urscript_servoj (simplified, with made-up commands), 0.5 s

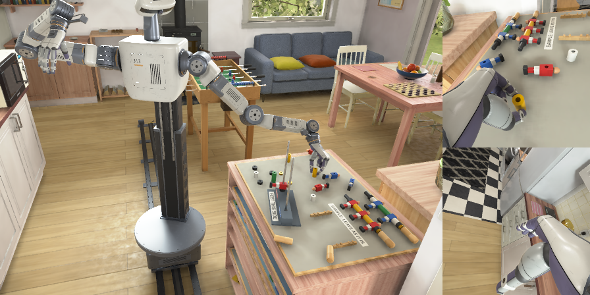R joints 116 73 -63 133 -81 104 -119, 360 -270 555, 0 0 -100, 100 0 0, 96, tips 15 -12 123, 21 106 124, 4 106 125, -13 107 122, -28 104 102. L joints 3 45 126 39 18 -75 -55, 104 811 39, 38 -20 -90, -51 -86 -2, 7, tips 15 -31 124, 16 -62 125, 7 -44 67, -10 -40 60, -21 -40 54. Torso joints 842. Base. Camera 1520 584 932, -86 -15 -49, -18 98 2
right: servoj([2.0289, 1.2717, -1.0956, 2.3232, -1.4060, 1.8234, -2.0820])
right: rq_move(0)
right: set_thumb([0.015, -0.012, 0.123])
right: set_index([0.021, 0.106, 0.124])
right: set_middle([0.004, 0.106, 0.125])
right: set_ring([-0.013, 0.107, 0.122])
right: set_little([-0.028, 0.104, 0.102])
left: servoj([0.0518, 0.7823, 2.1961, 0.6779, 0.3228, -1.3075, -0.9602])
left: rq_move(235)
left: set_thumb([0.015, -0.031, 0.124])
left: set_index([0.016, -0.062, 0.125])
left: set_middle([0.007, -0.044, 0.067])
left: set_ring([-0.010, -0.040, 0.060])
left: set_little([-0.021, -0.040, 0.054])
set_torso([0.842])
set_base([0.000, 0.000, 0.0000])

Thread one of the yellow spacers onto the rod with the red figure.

right: servoj([2.0273, 1.2733, -1.0963, 2.3237, -1.4074, 1.8217, -2.0833])
left: servoj([0.2925, 0.6378, 2.0558, 1.1960, 0.2310, -1.4596, -0.7222])
left: rq_move(255)
left: set_thumb([0.016, -0.036, 0.123])
left: set_index([0.017, -0.057, 0.123])
left: set_middle([0.007, -0.045, 0.064])
left: set_ring([-0.011, -0.042, 0.057])
left: set_little([-0.021, -0.041, 0.052])
set_base([0.000, 0.000, 0.0001])
